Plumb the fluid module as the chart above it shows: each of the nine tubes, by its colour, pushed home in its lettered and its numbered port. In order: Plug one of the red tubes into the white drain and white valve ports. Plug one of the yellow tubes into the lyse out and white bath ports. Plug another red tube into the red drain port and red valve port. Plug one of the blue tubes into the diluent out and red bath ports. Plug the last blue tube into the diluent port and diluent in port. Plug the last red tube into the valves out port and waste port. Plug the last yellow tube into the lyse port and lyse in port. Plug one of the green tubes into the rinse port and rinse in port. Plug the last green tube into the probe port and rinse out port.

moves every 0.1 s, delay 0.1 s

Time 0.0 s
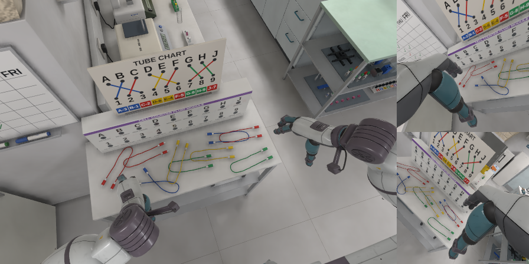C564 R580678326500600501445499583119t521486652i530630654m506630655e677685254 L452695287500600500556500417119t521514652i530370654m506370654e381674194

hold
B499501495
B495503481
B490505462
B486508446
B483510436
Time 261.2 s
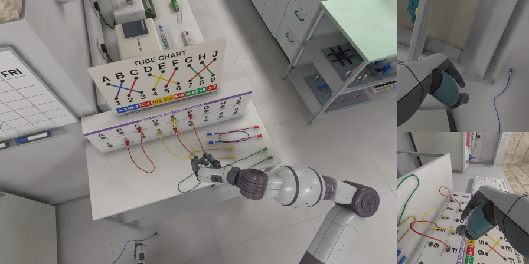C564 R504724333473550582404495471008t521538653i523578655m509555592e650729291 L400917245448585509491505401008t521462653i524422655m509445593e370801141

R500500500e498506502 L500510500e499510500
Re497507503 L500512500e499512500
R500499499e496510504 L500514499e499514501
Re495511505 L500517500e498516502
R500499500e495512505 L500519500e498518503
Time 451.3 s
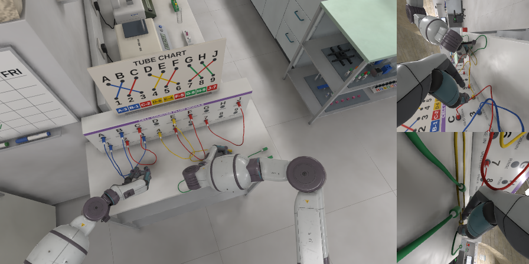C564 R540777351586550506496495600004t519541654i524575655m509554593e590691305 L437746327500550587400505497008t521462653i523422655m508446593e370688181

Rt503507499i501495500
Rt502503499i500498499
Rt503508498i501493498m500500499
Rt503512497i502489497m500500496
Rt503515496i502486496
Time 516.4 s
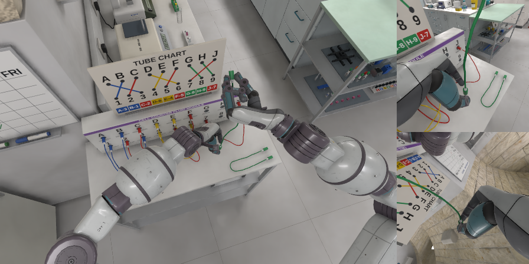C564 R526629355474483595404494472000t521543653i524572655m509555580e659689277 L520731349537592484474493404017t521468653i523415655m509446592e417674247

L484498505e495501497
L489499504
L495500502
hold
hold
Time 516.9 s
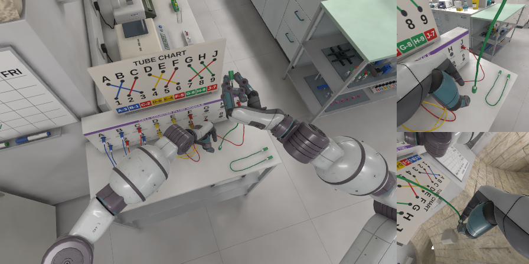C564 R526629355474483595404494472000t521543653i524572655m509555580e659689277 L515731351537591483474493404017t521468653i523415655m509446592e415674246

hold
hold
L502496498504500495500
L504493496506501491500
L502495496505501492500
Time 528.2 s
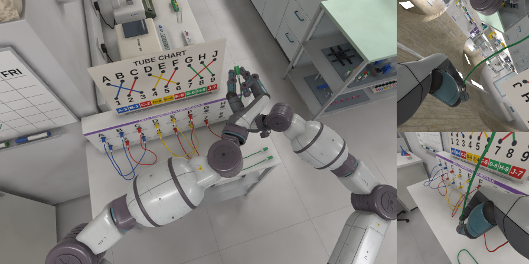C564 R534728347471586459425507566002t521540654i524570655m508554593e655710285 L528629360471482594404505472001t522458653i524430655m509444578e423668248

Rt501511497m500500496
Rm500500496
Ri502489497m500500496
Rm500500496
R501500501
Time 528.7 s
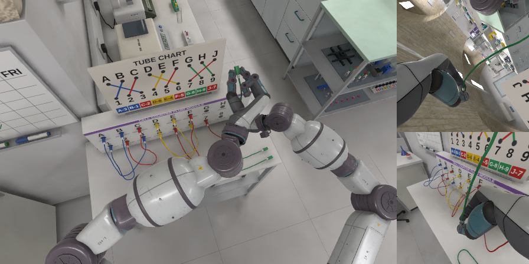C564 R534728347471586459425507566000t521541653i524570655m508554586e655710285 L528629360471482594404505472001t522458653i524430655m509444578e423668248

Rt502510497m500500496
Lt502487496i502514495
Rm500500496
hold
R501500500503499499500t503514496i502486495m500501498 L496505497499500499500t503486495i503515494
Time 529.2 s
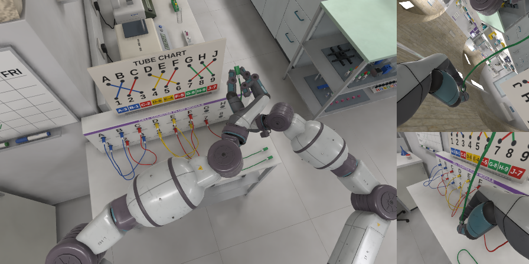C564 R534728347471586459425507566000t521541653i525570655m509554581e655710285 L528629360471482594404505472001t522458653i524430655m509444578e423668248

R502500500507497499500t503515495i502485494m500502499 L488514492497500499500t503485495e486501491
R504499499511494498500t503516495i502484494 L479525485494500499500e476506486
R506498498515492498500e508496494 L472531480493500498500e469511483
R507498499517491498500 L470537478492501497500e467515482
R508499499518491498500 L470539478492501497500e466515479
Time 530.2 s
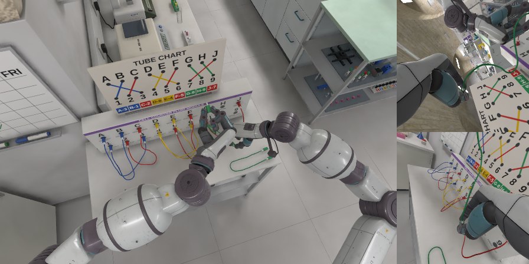C564 R539730350484599503410484542001t521542653i524570655m509556579e662711280 L508663347472506596404506472000t522458653i525430655m509444578e400682236

R496516516522489497500 L507551519490501497500e506516514
R496516516522489497500 L508551519490501497500e506521516
R495516516522489497500 L507550518491500497500e507520516
R495516515523489497500 L507549518491500497500e507519515
R495516515523489497500 L507549518491501497500e507519514
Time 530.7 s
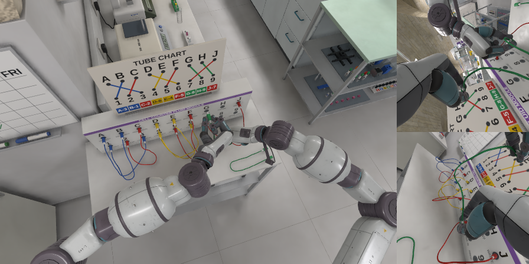C564 R537737360486591538404479516001t521542653i524570655m509556579e663716279 L511690356473523593404505471000t522458653i525430655m509444578e403691244

R496517516522489497500 L507550519491501498500e509520515
R496517516522488497500 L507550519491500498500e508520514
R496518516523488497500 L507550519491500497500e509520514
R496517516523489497500 L507550519491501497500e510520514
R498521517522490497500 L506551519491501497500e511520513
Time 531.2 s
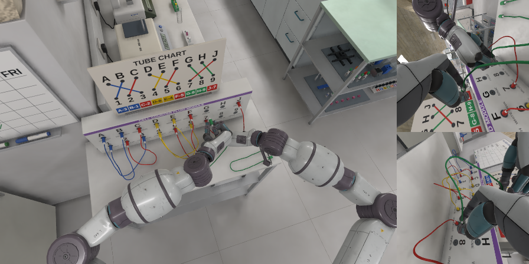C564 R535744369482574565402483491001t521542653i524570655m509556579e664720278 L514713365475538589404505471000t522458653i525430655m509444578e407699250

R500524520521490498500 L506549520492501497500e511520513
R504532522516491498500 L504542521494500498500
R508539525510494499500e499517500 L500533521496500499500
R508535527505497499500 L496519523
R503522528 L492509525499500500500
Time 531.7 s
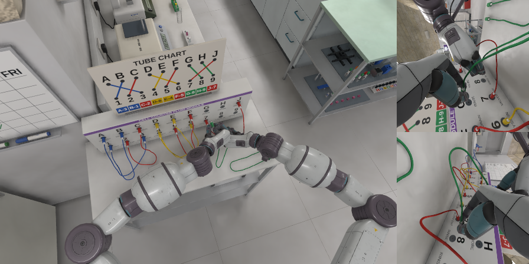C564 R536760382473551581404494472001t521542653i524570655m509556579e663731279 L516738376477550584404505471000t522458653i525430655m509444578e413710256

R497509522501500500500 L493503520
R497503511 L497500510
L499500502
hold
L500499499
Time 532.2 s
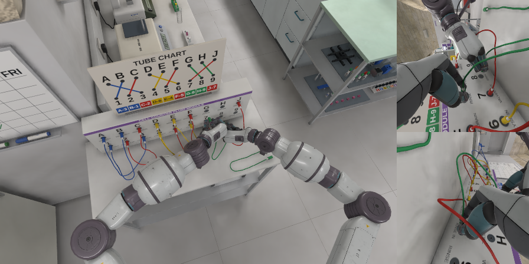C564 R536763389473550582404494471001t521542653i524570655m509556579e660733281 L514739383478550584404505471000t522458653i525430655m509444578e415710258

hold
hold
L499500501
hold
hold
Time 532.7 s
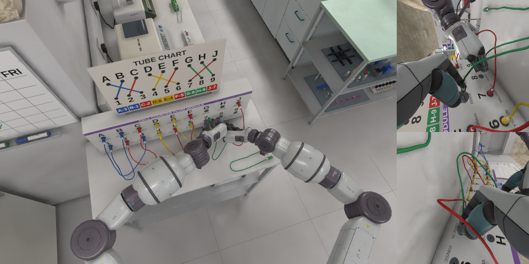C564 R536763389473550582404495471001t521542653i524570655m509556579e660733281 L514739383478550584404505471000t522458653i525430655m509444578e415710258

hold
Rt504516496
R500500501t504518495i503483494 L499500501t504484495i502516494
R498501507501500500500t504519494i503482493 L497502508502500500500t504483495i502517494
R497503513502500501500 L495504516503500501500
R496503515i503481493 L495505518503500501500i503518493
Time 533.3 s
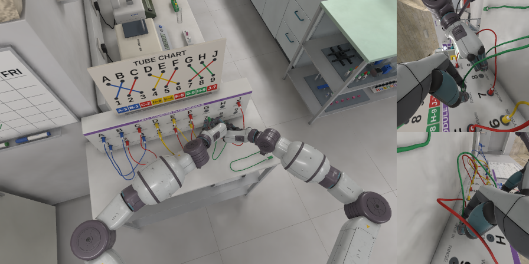C564 R536763390472549582404495471001t521542653i524570655m509556579e659735282 L513739385477549584404505471000t522458653i525430655m509444578e416711258

R497502513 L495503515
R498499510 L497500509
R498499506 L498498505
R497500504 L500499504
R497501503e497495503 L501501505e503497501
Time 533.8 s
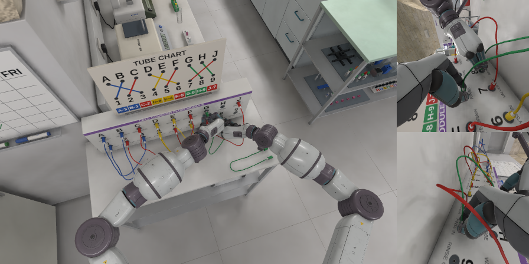C564 R534764396472549583404494471000t521542653i524570655m509556579e656736284 L512740391477547585404505472000t522458653i525430655m509444578e417712260

R498502504e498495502 L500502504
R500501504e498498502 L497501504
R500501504e498502501
Re498502501
hold
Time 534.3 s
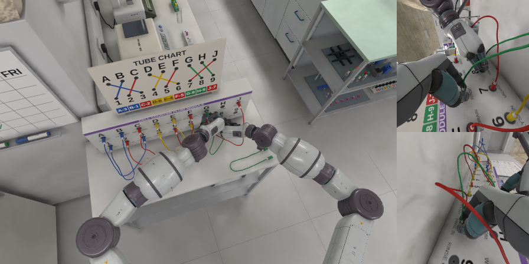C564 R534764396472549583404494471000t522542653i524570655m509556579e655735285 L512740391477547585404505472000t523458653i525431655m509444578e418711260

hold
hold
hold
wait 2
R499501505i503480492 L497502504t502481494i502518493
R499501507t504519494i504479492 L496503506i503519493
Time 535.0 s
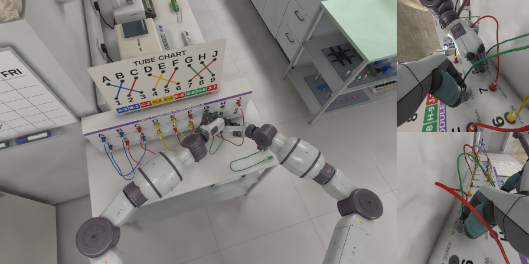C564 R534764396472549583404494471000t522542653i524570655m509556579e655735285 L512740391477547585404505472000t523458653i525431655m509444578e418711260

R499502508t503519494 L495503507
R499502508 L494503508
L495503508
hold
hold
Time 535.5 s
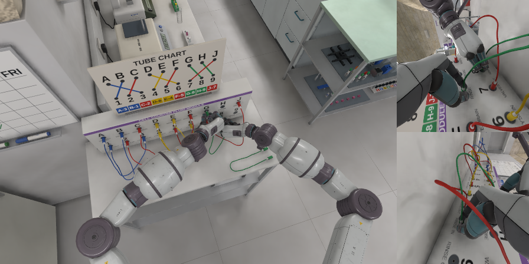C564 R534764397472548583404494471000t523542653i526570655m509556579e654736285 L512740392477547586404505472000t523458653i527431655m509444578e418711260

hold
L495504508
hold
hold
L495503508
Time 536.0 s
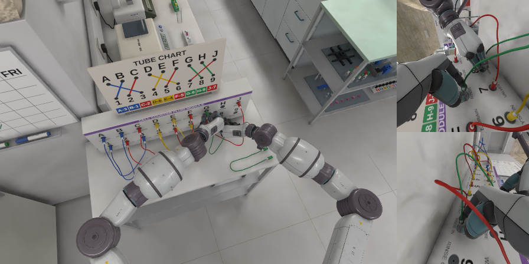C564 R534764397472548583404494471000t523542653i526570655m509556579e654736285 L512740392477547586404505472000t523458653i527431655m509444578e418711260

hold
hold
R499502505t501510497i500489496 L496503506t501490497i500510496
R499501503t500499500i500499500 L498502503t499500500i500501500
R499501503i500501500 L498502502t500501500i500499500
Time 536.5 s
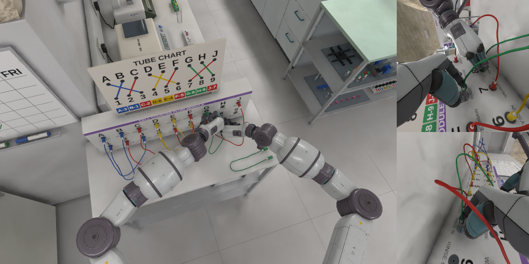C564 R534764397472549583404494471001t522542653i525570655m509556579e655736285 L512740392477547585404505472001t523458653i527430655m509444578e418711260

R500501501 L499501501
R501502497504501501500t500500499i500501500 L501502496503500501500t500501500i500500499
R503502492508501502500t500499500 L503502490507500502500i500499500
R503502490511500503500t500497500i500503500 L504502487510500503500t500503500i500497500
R503502491510500504500i500503499 L503500488510499503500
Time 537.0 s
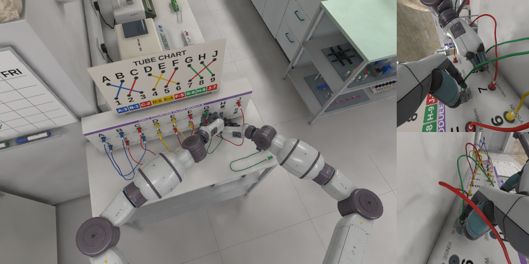C564 R534764396472544585404495472004t522540653i525573656m509556579e657736284 L512741391477543587404505472003t523460653i527429655m509444578e416714260

R502502494507500503500m500500501 L503501493t500502500m500501502
R501501498503500501500t500501500i499503500m500499506 Lt499500500i498497500m500501507
Rt499502500m500500507 L500499500501500500500t499499500i497497500m500501510
R499500500i498501500m500500507 Lt499498500m500501509
Rm500501505 Lm499500507
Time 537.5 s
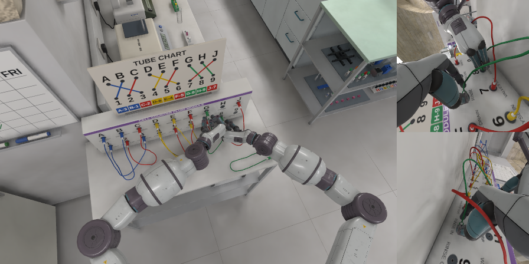C564 R535765394471534589404495471007t522539653i525577655m509555585e660739281 L513741388475534591404505471007t522462653i525424655m509446587e414722259

Rm500500503 L500500500
Rm500500503 Lm500500503
Lm500500502
Rm500500502 L501500500
Rm500500502
Rm500499502
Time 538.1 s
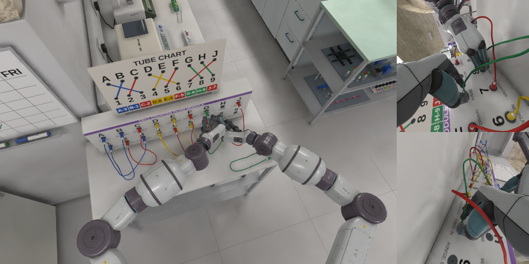C564 R535765394471534589404495471006t521539653i524577655m509556591e660739281 L513741388475534591404505472006t522461653i524423655m508446593e415722259

hold
Rm500499501
R501500500t500502500i501497500 Lt500497500i500505500
Rt500504500i501495500 L499499499t499496500i500506500
L499498499i500506499e500494500
R501500500t500504500i500495500 Lt500496500i501507499
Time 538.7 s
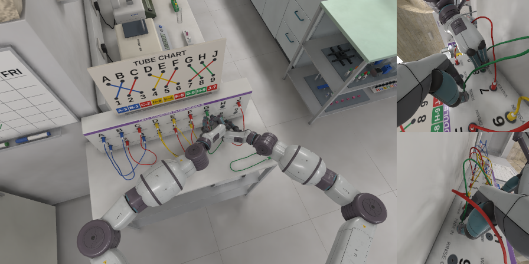C564 R535765394471534589404494471002t522542653i524573655m509554593e660739281 L513740387475534591404505472001t521458653i524428655m508446593e414722259

Rt500503500i500495500 Lt500496500i501505500
Rt500503500i501495500 Lt500496500
R499501501t500504500i501494500 L499501502t500499500
R499501502t500501500i501497499 L499501503t500497499i500504499m500500499
R499500504t500506498i501492497m500500498 L498501504t501494498i501507498m500500496
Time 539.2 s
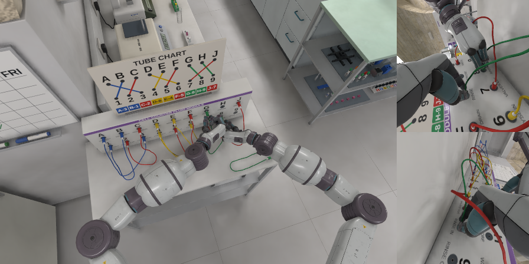C564 R535765394471534589404494471000t522545653i525568656m509554593e660739281 L513740388475534591404505472000t521455653i525433655m508446593e414720258

R499500506t501512497i502487496m500499496 L497501506
R498501508t501515496i502487496 L496501508m500500496
R498501510m500500496 L495501510m500500496
R498502511t501516496m500500496 L494502511m500500496
Rm500500496 Lm500500497
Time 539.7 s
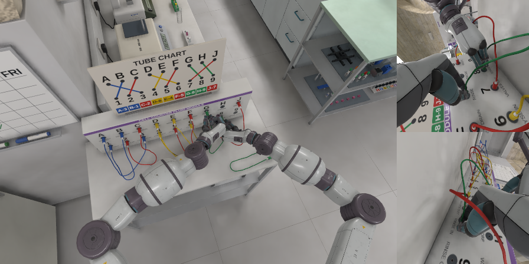C564 R535764394471535589404494471000t522544654i526564655m509554587e659740281 L513739388475534591404505472000t522454653i525434655m508446586e415720259

R498502510m500500496
hold
Ri501488496m500500496
hold
R497502511m500501497
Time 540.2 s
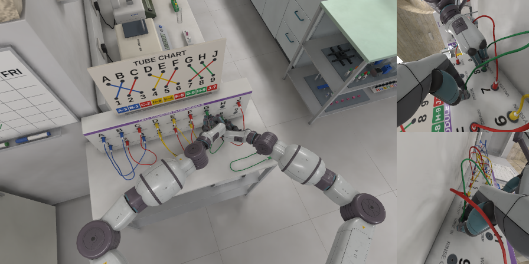C564 R535764394471535589404494471000t522544654i525564655m509554582e659740281 L513739388475534591404505472000t522454653i525434655m508446585e415720259

R496501512 L493503512
R495501513 L493503514
R495502514t501517495m500501499 L492504515
R496504514e494499505 L491505516
R497504515e494500505 L490506517
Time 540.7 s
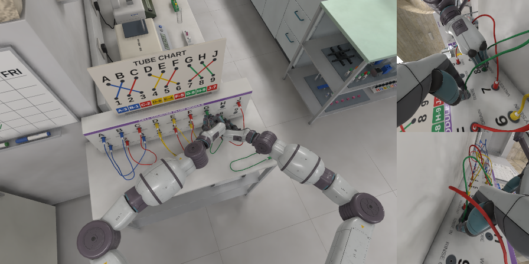C564 R534764395471535589404494471000t521544654i525564655m509556579e658739282 L512739389476534591404505472000t522454653i525434655m508446585e416719259

R497504515t501515496i502489496e493503505 L491506515
Rt500511497i501492497m500500501e493507504
Rm500499503
hold
Rt500512497m500499503
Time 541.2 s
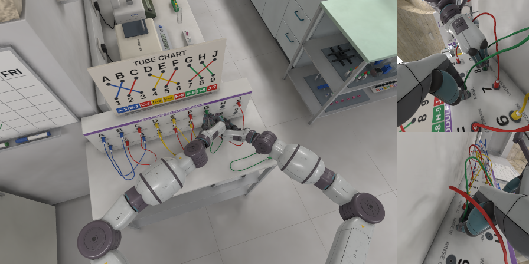C564 R534764395471535589404494471000t522544654i525565655m509555581e658739282 L512739390476534591404505472000t522454653i525434655m508446585e416719259

R496504514 L490507514
R496503513 L488506514
R496502512m500500502 L489506514
R499502513 L492506515
R500504514 L493507516
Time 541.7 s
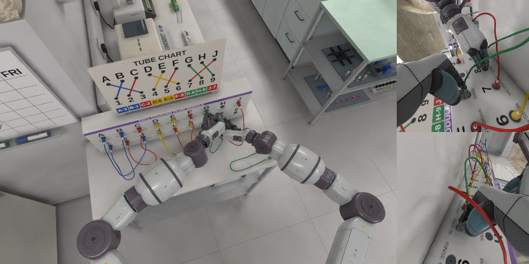C564 R534763395471535589404494471000t522543654i525564655m509554584e658739282 L512739390476534591404505473000t523454653i525434655m508446585e416719259

R499506513 L491509515
R497507513 L489510514
R497505513t500513497i501491498m500500499 L489509514
R497504513t501514496i502490497m500500498 L490508515
hold
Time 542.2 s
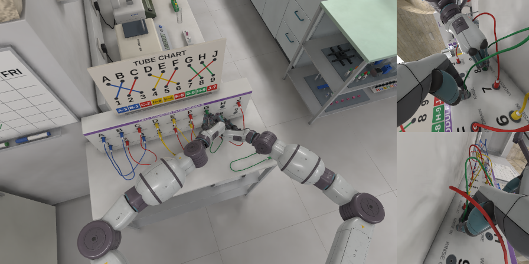C564 R535764395471534589404494471000t521545654i525566655m509554584e658740282 L512739390476534591404506473000t522454653i525434655m508446585e416720259

Rt500511497i501491497
hold
Rm500500501
R497503511t500510498i501492498m500500502 L492506512i500505498m500500501
R498502507t500504498i500500499m500500505 L496503508t499500500i499499499m500500503
R499500504t500497499i499510500m500500507 L499501504t499506501i499492500m500500507
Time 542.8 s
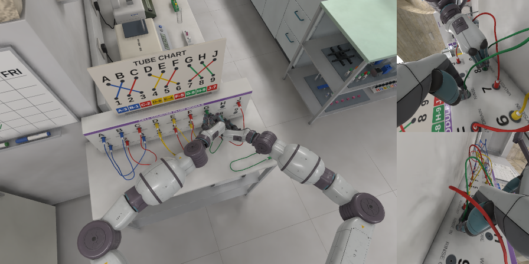C564 R534764395471534589404494471000t522545654i525566655m509554584e658739282 L512739390476534591404505472000t522454653i525433655m508446585e416719259

R499500501t500493499i499512500m500500507 L500500500t499508501i499489500m500500507
R501493494t500492500i499511500m500500505 L502493494t499508500i498489500
R504479484t499494500e512482493 L505479484t500505500i499494500
R507461477t500498500i500501500 L507462477t500502500e493473493
R508450475 L508452474i500500501
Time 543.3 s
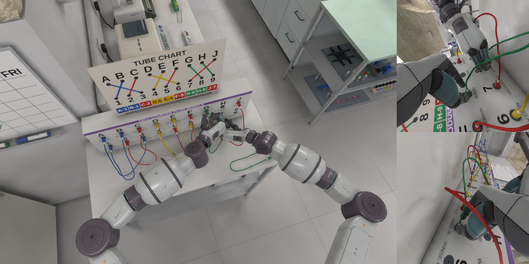C564 R535759392471534589404494471009t521537653i524579655m509554593e662733280 L513734387475534591404505472008t521462653i523421655m508446593e414715258

R508448477499501500500t500501500i500499500 L507449476t500499500i500501500
R509449481499503500500 L505451479499501500500t500499500i500501500
R509459483499506500500 L503461480498502500500e495467489
R512476484498511500500 L500480478498502500500e492479489
R514492485498514501500e509508491 L498497478498502500500e487492489
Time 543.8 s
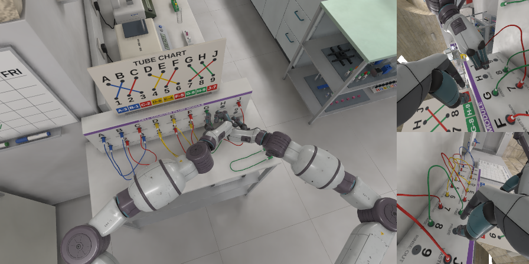C564 R540735381477535591403494478008t521538653i524578655m509554593e669725274 L516711374476535591404505473007t521462653i523422655m508446593e411699253

R516498487498515501500e507518492 L497505478498503499500e486500489
R520507486497519501500e506523492 L496513476497504499500e484504486
R524511484497525501500e504522494 L495521470497505499500e480508483
R527517481497528501500 L494529465496505500500
R528518480497529502500 L493530463496505500500
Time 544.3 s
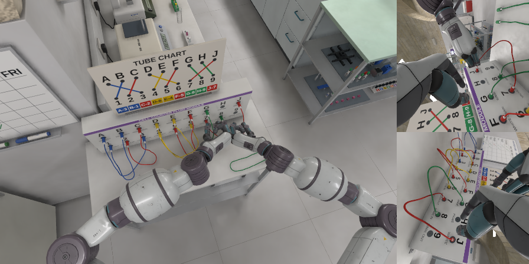C564 R552737373508540592401492512008t521538653i524578655m509554593e672735270 L515717361483539591402505479007t521462653i523422655m508446593e401702246

R529519481497530502500 L494529464496506499500
R530520482497530501500 L494530465496506499500
R529520482496530500500 L494530465496506499500
R529520482496530501500 L494530465496505499500e480512479
R529519484496530501500 L494530465496505499500e482509479
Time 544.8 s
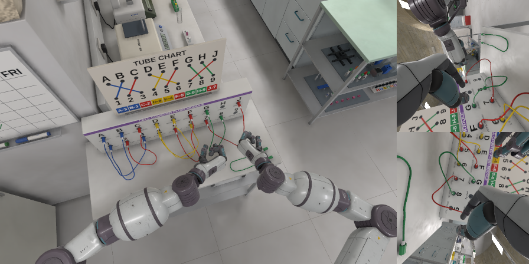C564 R567746364545545577416491554008t521538653i524578655m509554593e670740271 L512731344491544589401505488007t521462653i523422655m508446593e392708238

R529520486496530500500 L494530465496506500500e483510479
R525525496496528500500e480510517 L495528468496505500500e483510481
R519530510496524500500 L495524472497505500500
R513532516497516500500 L497516482497503500500
R509534511498508499500 L499508492
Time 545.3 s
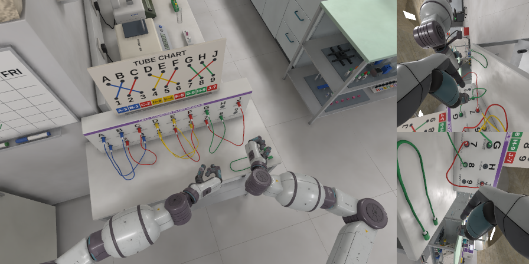C564 R582756359574550546451493587008t521538653i524578655m509554593e662744278 L510745327499549587400505496007t521462653i523422655m508446593e384714227

R506525505
L501499500500500500500
R500502500
hold
L499500500
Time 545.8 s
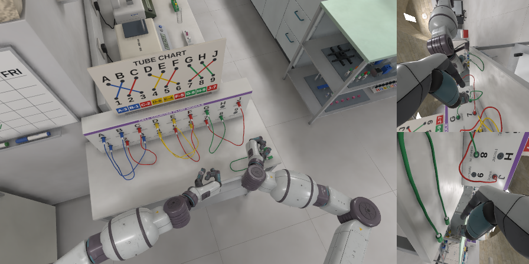C564 R585766361577550540457494590008t521538653i524578655m509554593e660748279 L510747325500550587400505497007t521462653i523422655m508446593e383714226

hold
R501504500
R501515500499499500500
R501526500499498500500
R501529500500498500500e505506494
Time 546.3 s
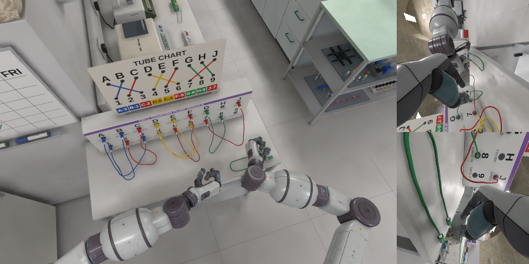C564 R585770361577550540457495590008t521538653i524578655m509554593e661750277 L509747325500550587400505497007t521462653i523422655m508446593e383714226

R501523500
R500512500
hold
R499503500
Rt502500500
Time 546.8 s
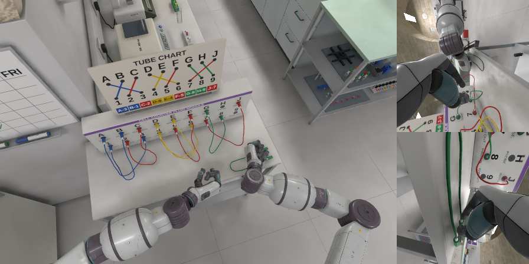C564 R585777361576550541455494589008t520538653i523578655m509554593e661751276 L509747325500550587400505497007t521462653i523422655m508446593e383714226

Rt502502500i501496499
Rt502505500i501494500
hold
Rt501505500i501493500
Rt501505500i501491499
Ri501490499
Rt501500500
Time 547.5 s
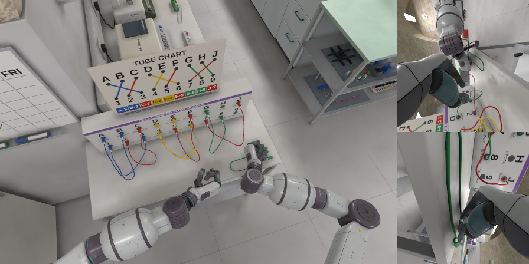C564 R585777362576550542455494589001t520544653i523575657m509554593e661752277 L509747325500550587400505497007t521462653i523422655m508446593e383714226

Rt501504499i501491497m500500499
Rt501509497i502487495m500500496
Rt502513496i503484494
Rm500500496
Ri503483495m500500496
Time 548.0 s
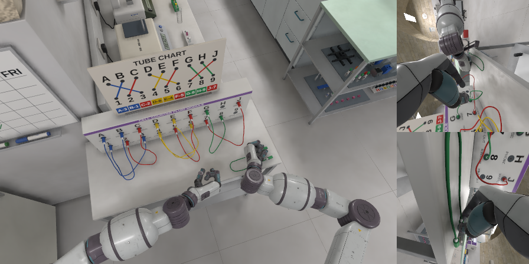C564 R585777362576550542455494589000t521545653i524573656m509554589e661752276 L509747325500550587400505497007t521462653i523422655m508446593e383714226

Rm500500496
Rm500500496
hold
R501499499m500500496 L500497500t500502500i500498500
R501485499 L501488497t500506500i499494500
